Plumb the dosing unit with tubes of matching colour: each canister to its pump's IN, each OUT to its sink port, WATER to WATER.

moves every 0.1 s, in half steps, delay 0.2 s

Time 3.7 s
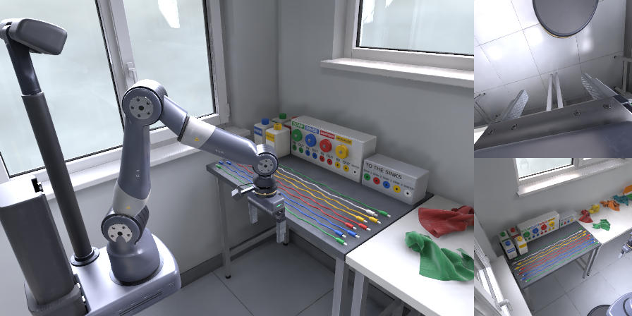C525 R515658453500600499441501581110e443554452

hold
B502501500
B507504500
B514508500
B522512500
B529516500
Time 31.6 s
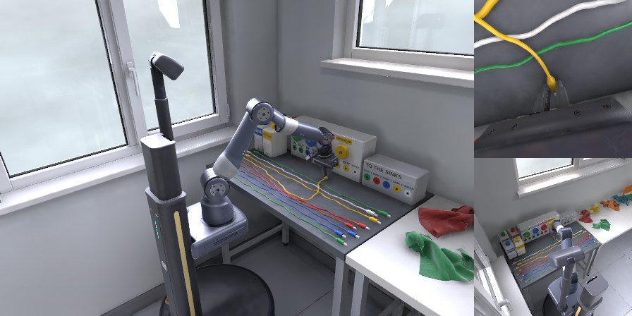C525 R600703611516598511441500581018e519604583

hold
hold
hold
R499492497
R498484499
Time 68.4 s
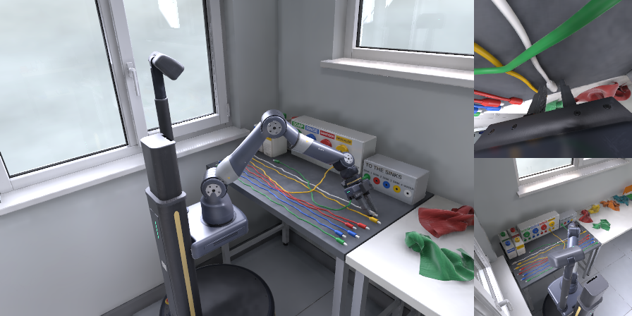C525 R626703533539574446581500558028e531613567

hold
hold
R500496500
R500488500
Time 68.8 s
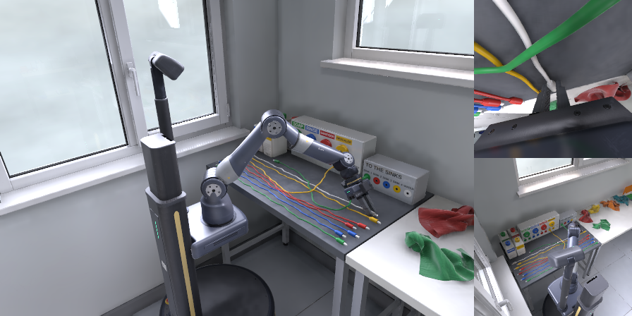C525 R626703532539574446581500558014e531613567

R499476497500498500500
R504460491500490500500
R513448482500480500500
R524448467503466499500
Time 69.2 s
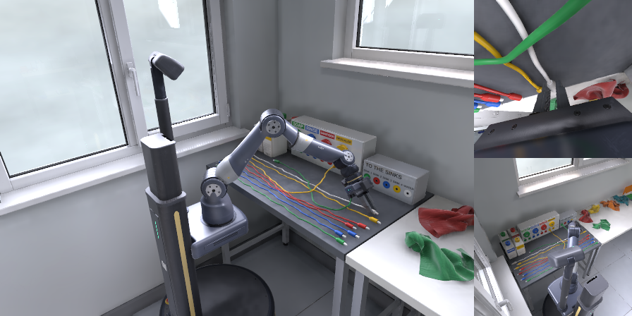C525 R626699532540574446580500560014e530612566

R531452452503454499500
R535456448501448498500
R535456452498448499500
R535456452498446499500
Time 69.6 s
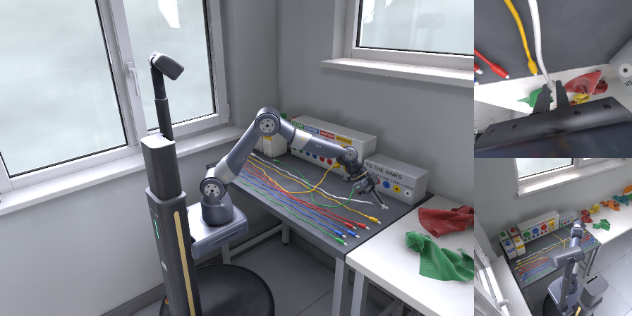C525 R631689524553575460561499579014e525608560

R533458456498446499500
R531466477495446497500
R531474505491444496500
R531486538486444496500
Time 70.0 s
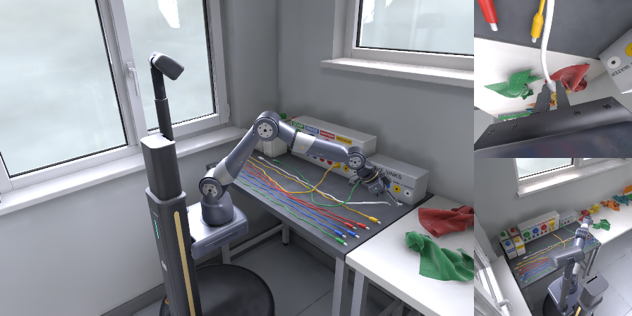C525 R639680514564575482527500596014e524609551

R528496564482446496500
R524502577478448494500
R523500579479448493500
R524502577481448493500
